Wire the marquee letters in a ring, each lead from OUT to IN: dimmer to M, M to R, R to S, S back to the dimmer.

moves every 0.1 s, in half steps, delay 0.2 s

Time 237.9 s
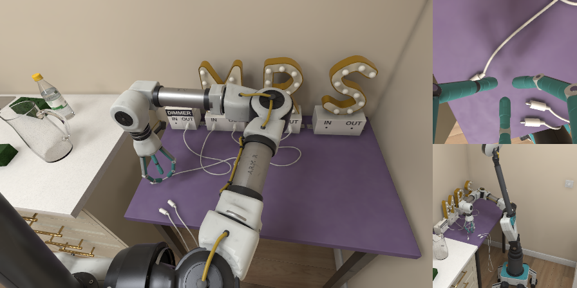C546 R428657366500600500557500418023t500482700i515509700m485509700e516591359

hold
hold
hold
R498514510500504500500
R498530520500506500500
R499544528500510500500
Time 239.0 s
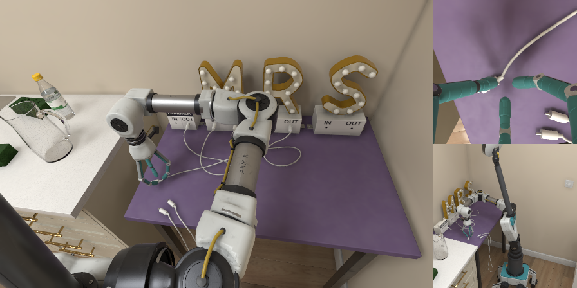C546 R424667371500600499557500418023t500482700i515509700m485509700e512597362

R498518500500494500500t500505498i494497498m506496498
R498508498500486500500t500502500i498499500m501499500
R498502498500486500500
Rt500499501
Ri502501501
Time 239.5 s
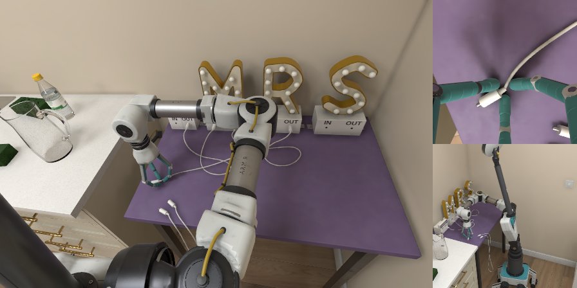C546 R424671372500600500560500420015t500486699i512507699m488507699e512599362

Ri499499500
Ri497498500
hold
Rt500500501i501500500m500501500
Rt500505498i496497498m506497498
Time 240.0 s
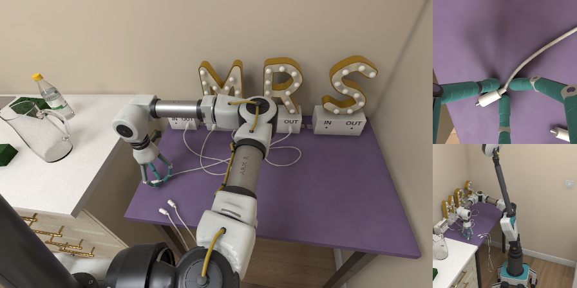C546 R424671372500600500562500421015t500486699i511506699m487507699e512599362

Rt500507498i492495497m509495497
hold
R498500498
Rt500505499i497498499m504497499
R498494498
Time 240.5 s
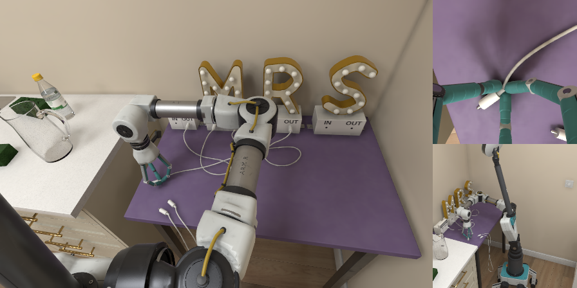C546 R424672372499600500562500421004t500489698i505503697m494505697e512599362

R498486498
R498472498t500505499i496497499
R498458498t500503499i499498500m502498499
R498450498
R498448498i498498499m502497499
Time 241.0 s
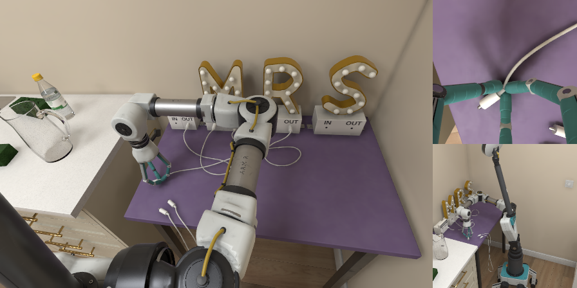C546 R424668372500600500562500421004t500490699i505504698m494505698e512598362

R498462498
hold
hold
hold
R520490502500510500500t500505499i496497499m504496499
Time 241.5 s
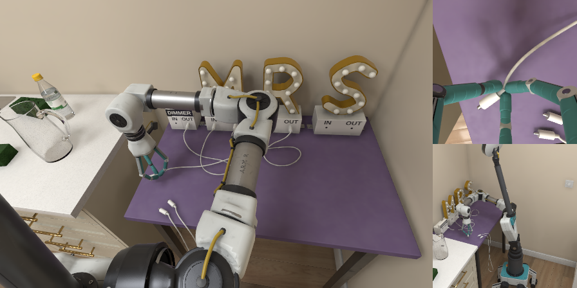C546 R424662372500600500562500421004t500490699i505504698m494505698e512595361

R544484504500520500500t500509497i491494496m509493496
R572478508500532500500t500511497i490494496m511493496e571490469
R592476509500538500500t500511496i489494495m511492495e585490459
R610478511500544500500e602494446
R624484511500546500500e608504437
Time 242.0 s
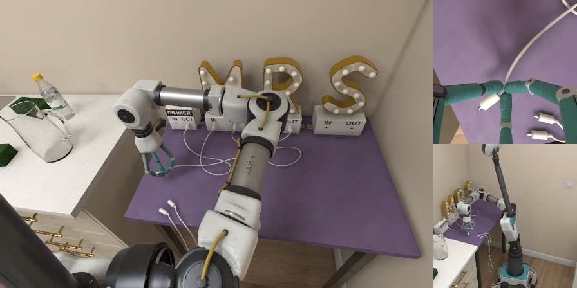C546 R434659373499600500549500413002t500491699i505503698m495505698e522593357

R630490510500546500500i489493496e611508427
R635496509500546500500
R635498509500546500500
R635500509500548500500
R635500509500546500500
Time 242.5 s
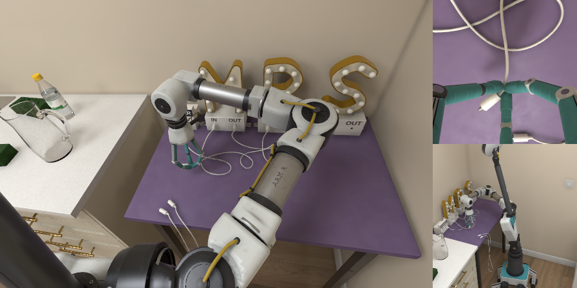C546 R462657376498600500517501402002t500491699i505503698m495505698e545594342

R635500509500546500500
R635500509500546498500e572514408
R635500509500548498500e564510408
R635500507500546498500
R635500509500546500500
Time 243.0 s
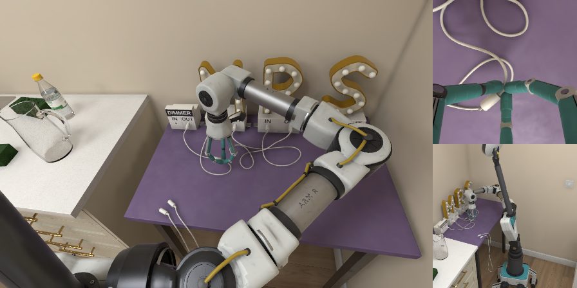C546 R491658379498600501483501401002t500491699i505503698m495505698e561598323

R635500509500546500500
R635500509502546498500
R635500509502546498500
R635500509502546498500
R635500509500548498500
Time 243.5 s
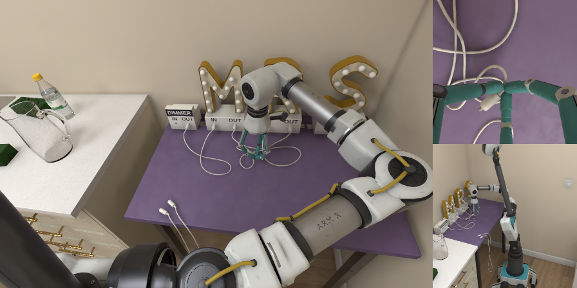C546 R520658381498600502451501413002t500491699i505503698m495505698e570601307

R633498509500548498500
R633498509500546498500e511500463
R633498509502546498500
R634500511502546498500
R634502511502546498500
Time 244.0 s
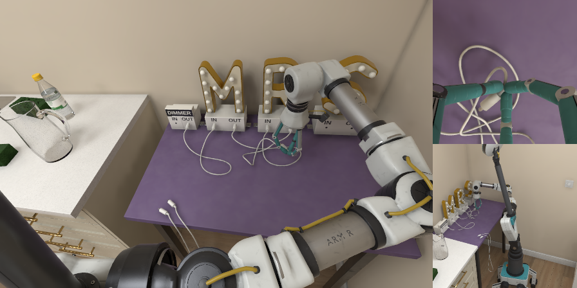C546 R549658384499600503425501434002t500491699i505503698m495505698e573602297

R632502515502546498500
R625502518502546498500
R604508530502548498500
R577514545500546498500
R547520552501538496500
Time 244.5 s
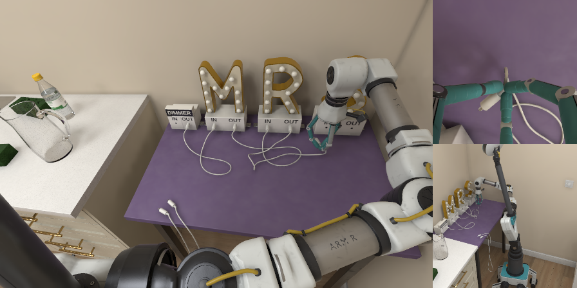C546 R576660388500600504407501463002t500491699i505503698m495505698e573603297

R523518551501528496500
R508512534
hold
R499498504502502498500
hold
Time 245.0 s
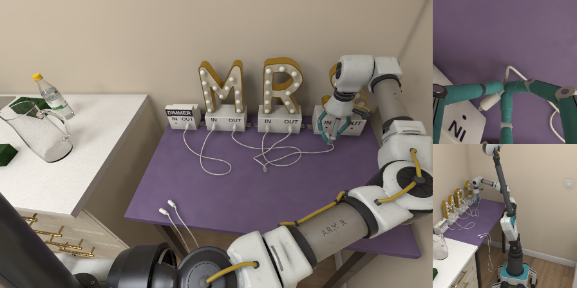C546 R583664397502600504402502482002t500491699i505503698m495505698e571603305

R496496497
hold
hold
R500496502500506500500
R499496504500510502500
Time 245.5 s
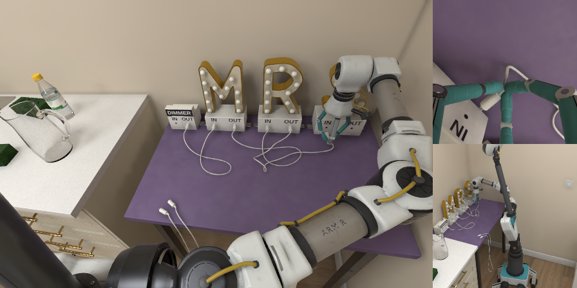C546 R583664397502600505402503482002t500491699i505503698m495505698e571603305

R499496506500510502500
R498496510
R503496529
R508496546
R506498542
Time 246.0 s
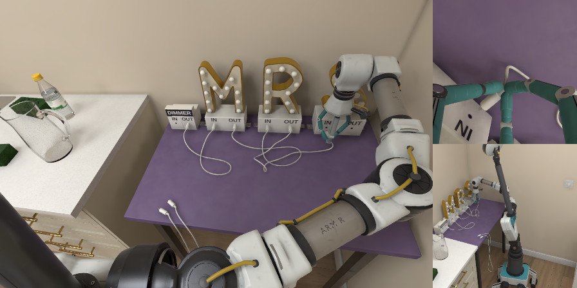C546 R583663400501600504401502487002t500491699i505503698m495505698e570603308

R502498523500500498500
Rt500511496i487493494m510491495
Rt500513496i485491493m512489494
Rt500514495i483490492m514488493
R497494506t500515494i482489491m515487492
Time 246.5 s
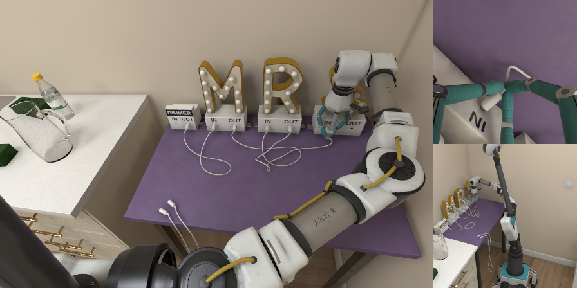C546 R585664404501600504401502488002t500492698i506504698m497506698e567602314

R497492504t500524489i471483483m525481485
R498490502t500533484i461477475m535475477
R497490504t500533483i460477474m535475476
R498492510
R499494516i460477475e489492524
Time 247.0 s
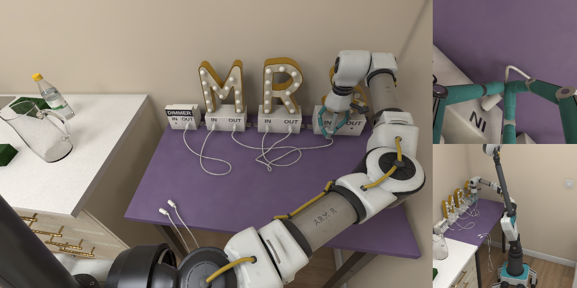C546 R585664404502600504401502488001t500493698i505503698m503506696e567602313

R498494522
R497494524
hold
R496494509
R496496501
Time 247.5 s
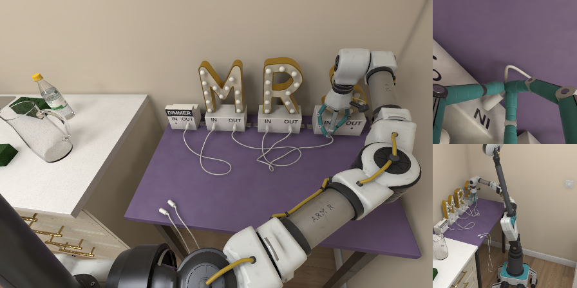C546 R585663405502600503401502488002t500493698i506503698m503508696e566601316

R495496495
R496494491
R496494491
hold
hold
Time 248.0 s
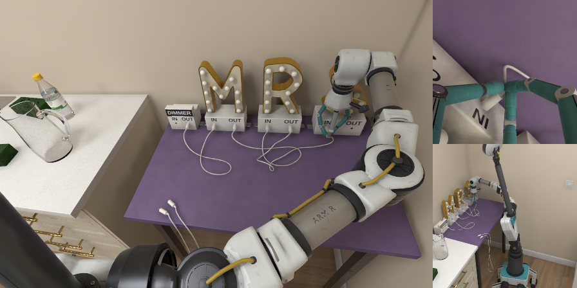C546 R585663405502600504401502488001t500492698i505502698m503507696e567601314

hold
R497496495t500530486i464481478m528478481
Rt500516493i480490490m513487492
Rt500499500i500501500m494498502
Rt500494502i507506502m487502504
Rt500494501i508506501m488501503
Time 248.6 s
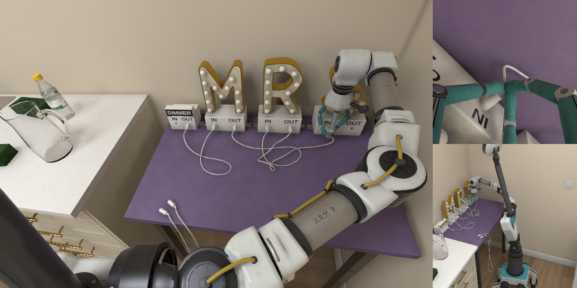C546 R585663405502600505401502487002t500491698i505502698m501507696e567601313

Rt500495501i509505502m490501502
Rt500499500i503501500m496499500
Ri500499500
R497492495t500498500i501500500m496501500
R496484489
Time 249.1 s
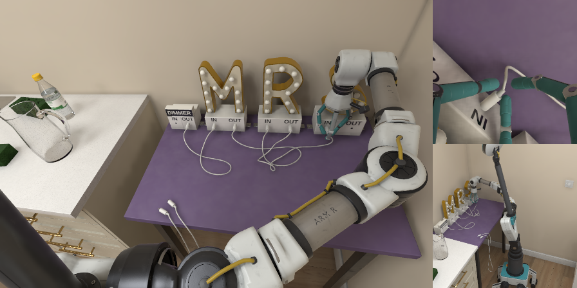C546 R585663404502600504401502487017t500485699i514508699m488508699e567601313

R491472474
R485462450500496500500i501501500
R464460434500492500500m501500500
R432468428498484502500
R401478432498478502500
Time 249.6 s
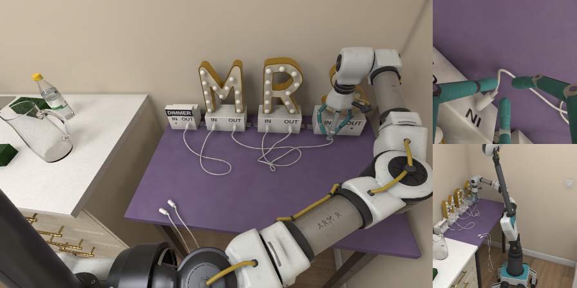C546 R583658398502600505401502486022t500483700i515509700m484509700e570601306

R381488439498472502500
R370494443498470502500
R368498444498470502500
R366500446498470502500
R365498448498470502500
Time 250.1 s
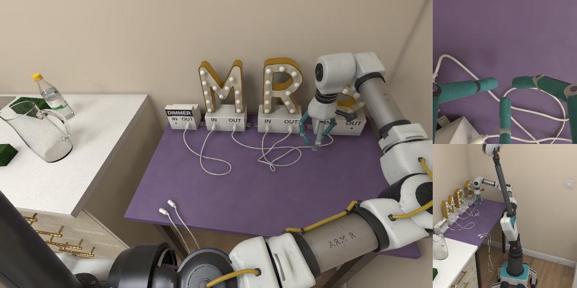C546 R559656385501600504405502467022t500483700i515509700m485509699e574603296

R367500448498470502500e500496500
R367498448498470502500
R367498448498470502500
R366498446498470502500
R367500448498470502500
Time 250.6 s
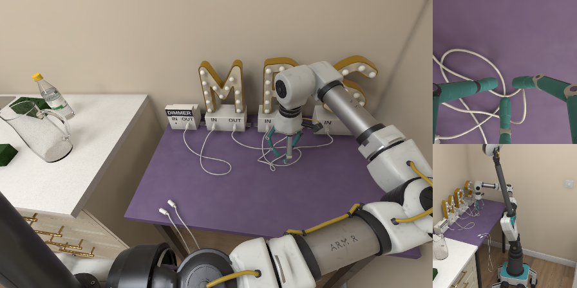C546 R531656374501600503415502448022t500483700i515509700m485509699e574602296

R365500448498470502500
R367498448498470502500e483484548
R365498448498470502500
R367498448498470502500
R365500448498468502500
